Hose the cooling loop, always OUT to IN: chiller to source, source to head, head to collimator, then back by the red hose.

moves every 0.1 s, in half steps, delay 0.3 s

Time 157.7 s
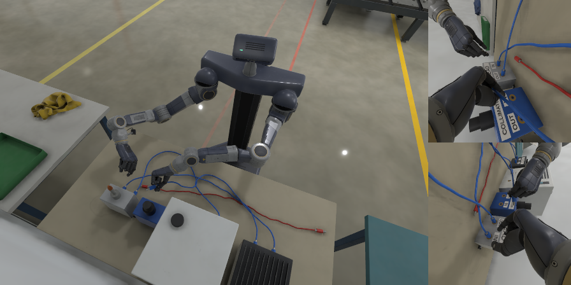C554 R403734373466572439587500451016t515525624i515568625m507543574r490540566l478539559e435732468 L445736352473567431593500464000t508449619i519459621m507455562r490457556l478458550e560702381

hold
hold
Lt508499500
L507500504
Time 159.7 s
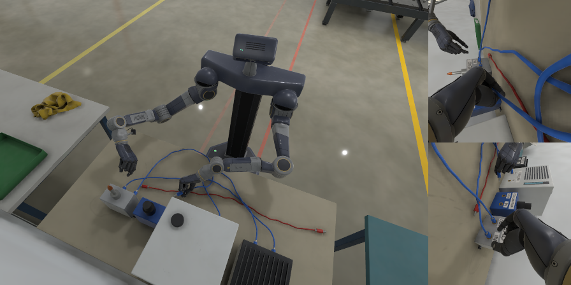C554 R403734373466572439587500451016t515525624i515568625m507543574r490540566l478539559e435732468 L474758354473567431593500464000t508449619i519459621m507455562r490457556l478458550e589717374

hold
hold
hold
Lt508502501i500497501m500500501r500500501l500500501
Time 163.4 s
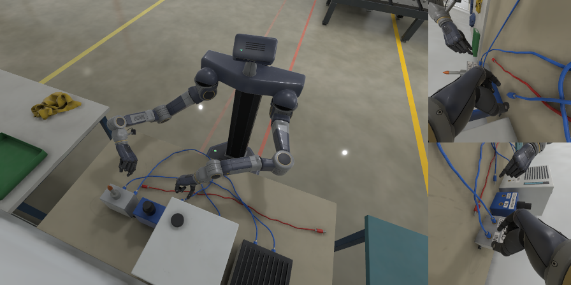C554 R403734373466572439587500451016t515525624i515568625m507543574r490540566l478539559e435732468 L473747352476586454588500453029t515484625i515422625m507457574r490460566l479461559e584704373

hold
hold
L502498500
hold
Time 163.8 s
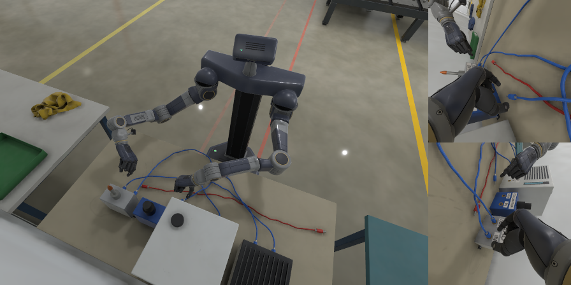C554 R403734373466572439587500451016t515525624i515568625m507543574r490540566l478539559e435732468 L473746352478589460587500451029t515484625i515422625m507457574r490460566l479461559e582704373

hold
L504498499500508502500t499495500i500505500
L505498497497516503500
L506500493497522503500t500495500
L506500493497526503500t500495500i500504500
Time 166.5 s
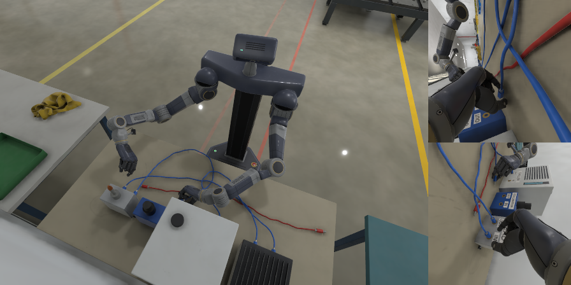C554 R403734373466572439587500451016t515525624i515568625m507543574r490540566l478539559e435732468 L472760347434567466546500411013t514473624i515433625m507457575r490460566l479461559e582725378

Lt500497500i500505500
L502498502t500497500i500505500
Lt500499500i500501500
Lt501491497i502510496m500500498r500500499
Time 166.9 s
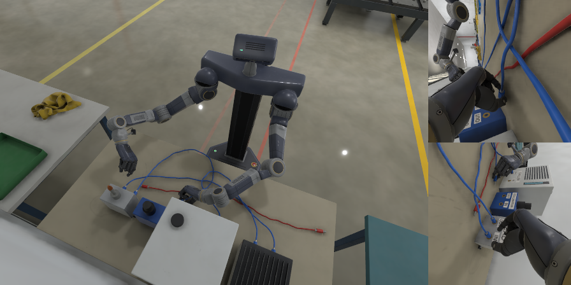C554 R403734373466572439587500451016t515525624i515568625m507543574r490540566l478539559e435732468 L473760347434567466546500411006t515468624i516438626m507457575r490460566l479461559e582724378

Lt502480492i504520491m500500497r500500497l501499498
Lt503472488i505528487
Li504526488m500500497r500500497l501500497
Lm500500497r500500497l500500498
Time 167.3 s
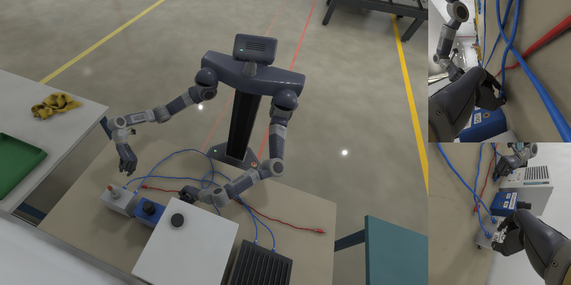C554 R403734373466572439587500451016t515525624i515568625m507543574r490540566l478539559e435732468 L473760347434567466546500411003t515467624i516441625m507457574r490460566l479461559e582724378

Li504526487m500500497r500500497l500500498
Lt505474489m500500497r500500497l500500498
L504496501500498502500
L502486502t506474489m500500497r500499497l500499498
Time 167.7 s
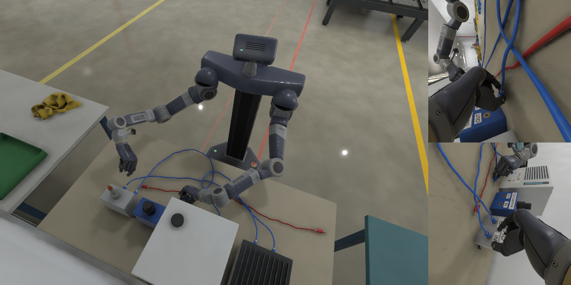C554 R403734373466572439587500451016t515525624i515568625m507543574r490540566l478539559e435732468 L472760347434567466546500411001t514466623i517442625m507457570r490460562l479461556e582724378

L501468506500494500500
L498452510500488500500m500500497r500499497l500499498
L487442514498482500500
L476436517498474500500m500499497r500499498l500499498e503458486
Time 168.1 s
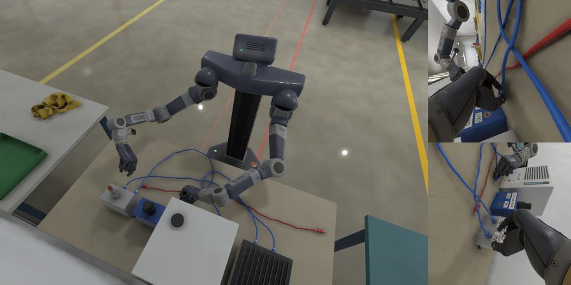C554 R403734373466572439587500451016t515525624i515568625m507543574r490540566l478539559e435732468 L472758347434567465548501412002t514466623i516442625m507456567r490460559l479460554e584724378

L465442519500468500500e493450486
L458454522500466500500e479452491
L452466522500466500500r499498499e468446495
L451472518500466502500
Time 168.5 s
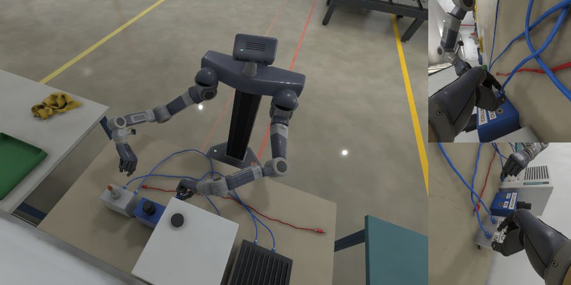C554 R403734373466572439587500451016t515525624i515568625m507543574r490540566l478539559e435732468 L469745350442567454562499421002t514466623i516442625m507456564r490459557l478459551e585716375

L448478513502466502500
L447482509502466502500
L453488502500470500500
L459492499500474500500
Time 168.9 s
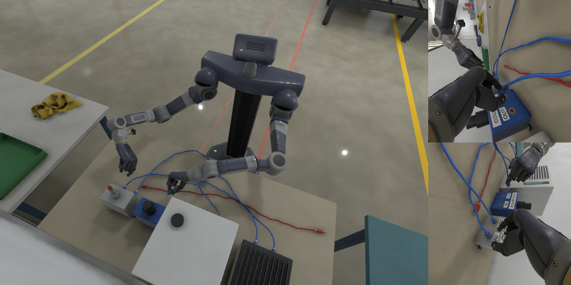C554 R403734373466572439587500451016t515525624i515568625m507543574r490540566l478539559e435732468 L458739353455567440580499440002t514466623i516442625m507455563r490457556l478458551e575704375

L470496498500480500500
L478498497500486502500t507473488i505525488e464488517
L488498497500492502500e477490509
L494496499500496500500e486498507
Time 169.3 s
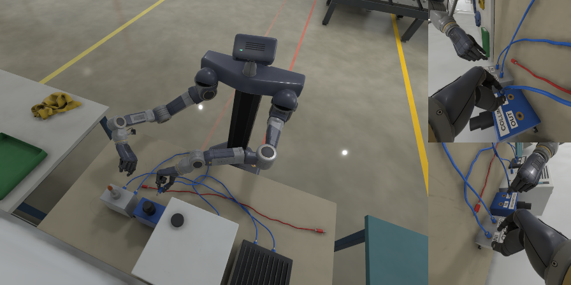C554 R403734373466572439587500451016t515525624i515568625m507543574r490540566l478539559e435732468 L448737353469567433591499458002t514466624i516442625m507455563r490457556l478458551e563698379

L500498500500496500500
hold
L502500502
hold
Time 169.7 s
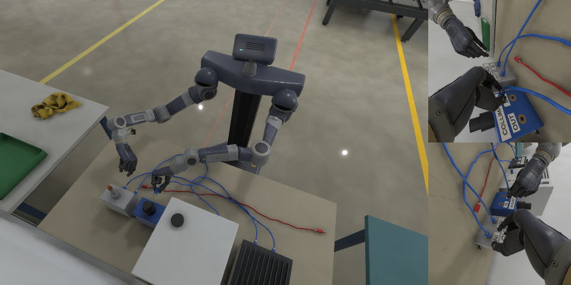C554 R403734373466572439587500451016t515525624i515568625m507543574r490540566l478539559e435732468 L445736352472567431593500463002t515466624i516442625m507455563r490457556l478458551e560697381

hold
L504498501
hold
hold
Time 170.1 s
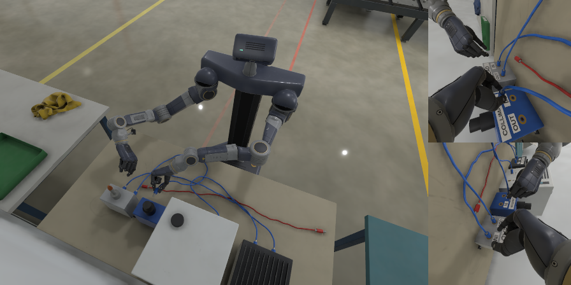C554 R403734373466572439587500451016t515525624i515568625m507543574r490540566l478539559e435732468 L445736352473567431593500464002t516466624i516442625m507455563r490457556l478458551e560697381

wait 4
L502516500502502500500
L500532498502504500500
L499542494500506500500
L496542491500506500500
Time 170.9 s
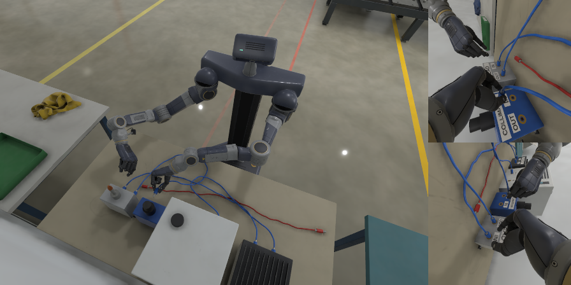C554 R403734373466572439587500451016t515525624i515568625m507543574r490540566l478539559e435732468 L445737352473567431593500463002t516466624i516442625m507455563r490457556l478458551e560698381

L496532491
L496520491502502500500
L500510492
L501502494500500500500t504473488i505525488
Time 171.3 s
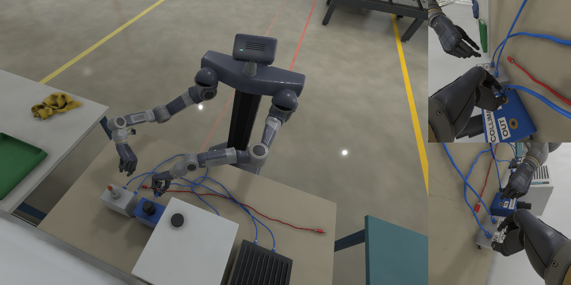C554 R403734373466572439587500451016t515525624i515568625m507543574r490540566l478539559e435732468 L443746350470568433591500460002t516466624i516442625m507455563r490457556l478458551e559704382

hold
L502498500
hold
hold
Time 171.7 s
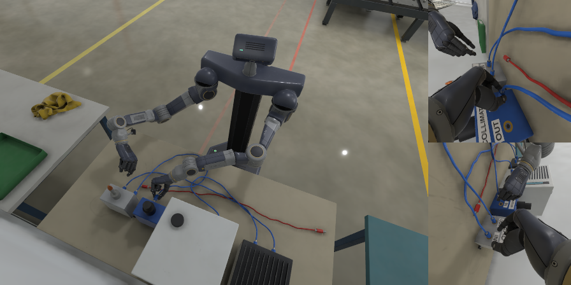C554 R403734373466572439587500451016t515525624i515568625m507543574r490540566l478539559e435732468 L443748348470568433591500459002t516466624i516442625m507455563r490457556l478458551e558705383

hold
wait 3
L502496498
L503496495
L503496495
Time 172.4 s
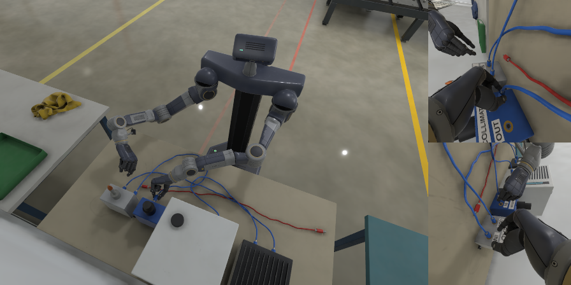C554 R403734373466572439587500451016t515525624i515568625m507543574r490540566l478539559e435732468 L442748348470568433591500459002t516466624i516442625m507455563r490457556l478458551e557706383

L501498494
L499498494
L501498494
L501498496
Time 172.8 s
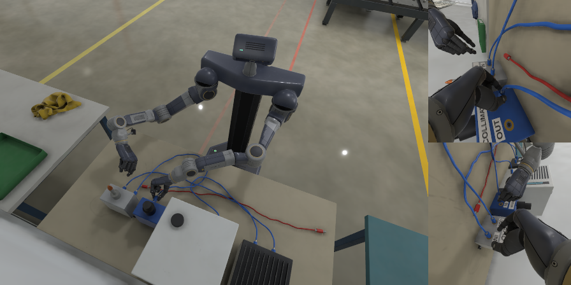C554 R403734373466572439587500451016t515525624i515568625m507543574r490540566l478539559e435732468 L442748347470568433591500459002t516466624i516442625m507455563r490457556l478458551e557706383

L501500496
hold
Lt502473488
hold
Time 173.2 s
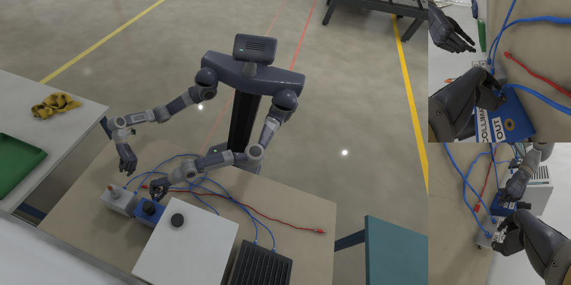C554 R403734373466572439587500451016t515525624i515568625m507543574r490540566l478539559e435732468 L442748345470568433591500459002t517466624i516442625m507455563r490457556l478458551e556706384

hold
L500498492t503468485i506529485
L499498485t503467484i506531484
L502498482t503467484
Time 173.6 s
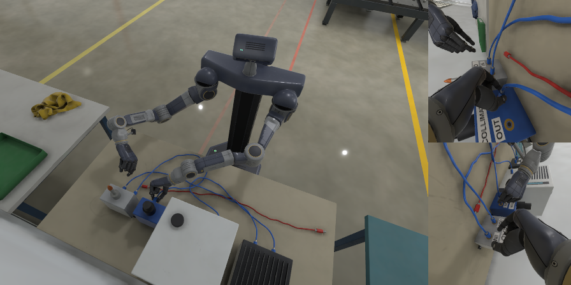C554 R403734373466572439587500451016t515525624i515568625m507543574r490540566l478539559e435732468 L442748345470568433591500459002t516466624i516442625m507455563r490457556l478458551e556706384

L504498480i506531483
L506496471
L508498465
L508498465
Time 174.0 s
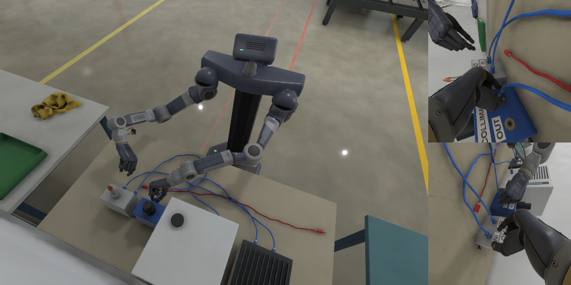C554 R403734373466572439587500451016t515525624i515568625m507543574r490540566l478539559e435732468 L441748344469568434591500458002t517466623i517442625m507455563r490457556l478458551e554707385

L509498467
L510498472
hold
hold
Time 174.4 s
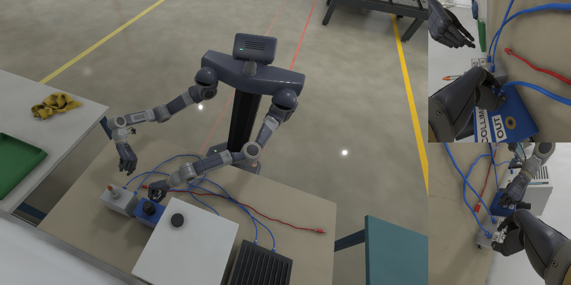C554 R403734373466572439587500451016t515525624i515568625m507543574r490540566l478539559e435732468 L441748342469569435591501458001t518465623i517441625m507455563r490457556l478458551e553708386

hold
L505498487
L502498500
L498498508e500488500
L497498514
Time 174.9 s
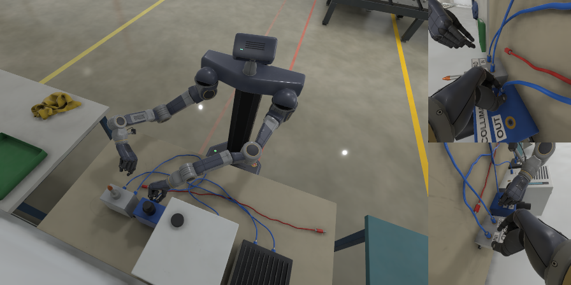C554 R403734373466572439587500451016t515525624i515568625m507543574r490540566l478539559e435732467 L441748342469569434591501458001t518465623i517441625m507455563r490457556l478458551e553708386

L497498514
hold
hold
hold
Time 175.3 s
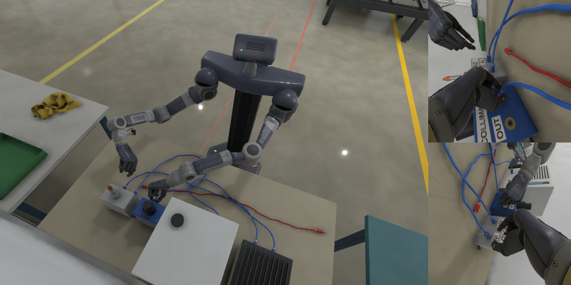C554 R404734372466572439587501451016t515525624i515568625m507543574r490540566l478539559e435732467 L441749343470568433591500459002t516465623i516442625m507455563r490457556l478458551e553706386

hold
Le497512505
Le494526509
Le494530511
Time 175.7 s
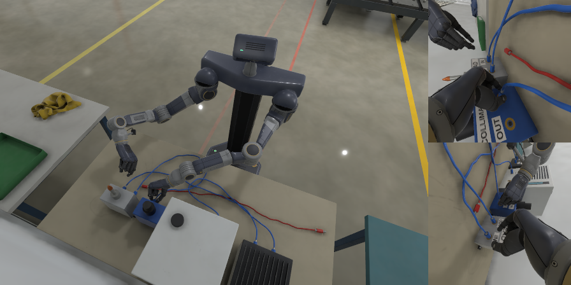C554 R403734373466572439587500451016t515525624i515568625m507543574r490540566l478539559e435732468 L440749343470568433592500460002t516466623i516442625m507455563r490457556l478458551e553706386

Le491528512
Lt505467484e491528512
Le491526514
hold
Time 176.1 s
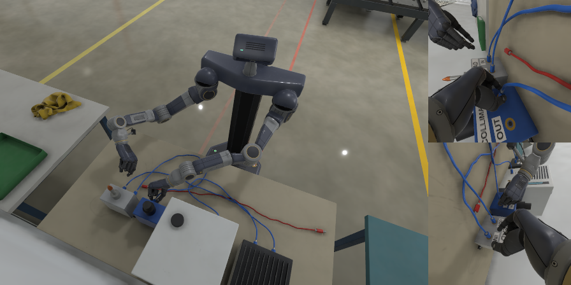C554 R403734373466572439587500451016t515525624i515568625m507543574r490540566l478539559e435732468 L440748343470568433591500460002t516466623i516442625m507455563r490457556l478458551e553711387

hold
hold
Lt504468486i505529485
R505496503500502498500 L497498512t502484494i502515494
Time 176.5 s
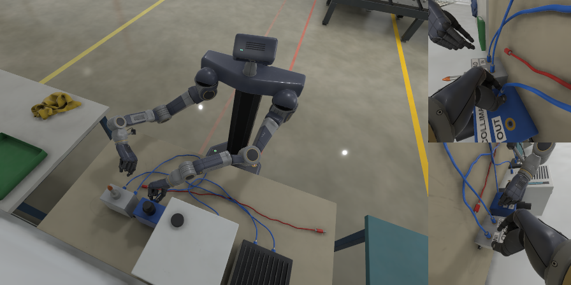C554 R403734373466572439587500451016t515525624i515568625m507543574r490540566l478539559e435732468 L440748343470568433591500460002t516466624i516442625m507455563r490457556l478458551e552715388

R510496502500506498500 L497498512502504500500t500501500i500499500
R512496503500508498500 L498498510t500501500i500498500
R516494503502510498500 Lt500502500i500497500
R518494502502512498500 L499498506t501501499i500495500
R520494500502514498500 L501496504t501504499i500493500m500500502r500502502l500501502
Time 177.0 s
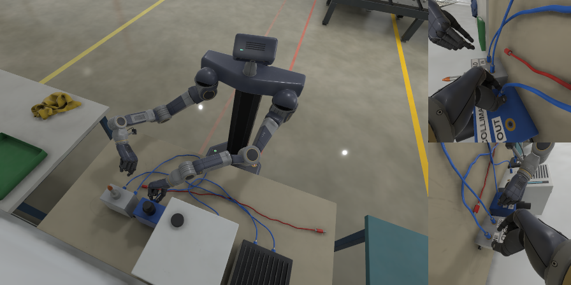C554 R404733373465572441586500449016t515525624i515568625m507543574r490540566l478539559e435733468 L440748343470568434591500459005t516469624i516442625m507455563r490457556l478458551e552715389

R520494502502514498500 L503490507t500503500i499493501m500500504r500501504l500501503
R520494502503514497500 L508480510500498500500m500500506r500502507l501503504
R520494502503516497500e499502504 L517464514502492500500m499500506l501501505
R522494501503516497500 L529452517504488499500r500500504
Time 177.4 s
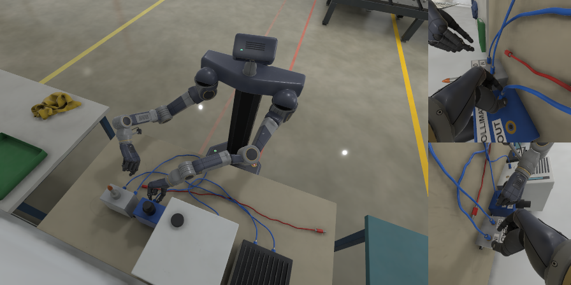C554 R408733373460574446580500441016t515525624i515568625m507543574r490540566l478539559e436735469 L439748344469568434591500458014t516475624i516436625m507456564r490458557l478459552e552715389

R522494501502514498500 L550448515507482497500t500499500i500499500r500500502l500500503
R523494499502514498500 L571448511511476498500m500500502r500500502
R521496498503514497500 L587454504515472499500m500500502l500500502
R520498500503514497500 L596464500515470499500m500500502r500500502
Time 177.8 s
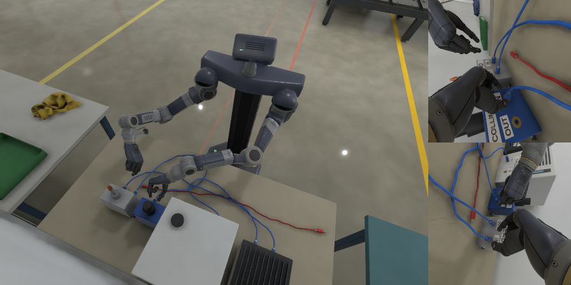C554 R411732374456576452573499431016t515525624i515568625m507543574r490540566l478539559e437737470 L444740347474570433593501464017t515476624i515432626m506456570r490459563l478461557e558712384

R520498500502516498500 L601474495515468499500m500500502l501500501
R521496498500516498500 L604480494516466499500t499500500m500500502r500501501
R519494498501514496500 L604486490515466497500
R519496498503514497500 L605490488513468497500
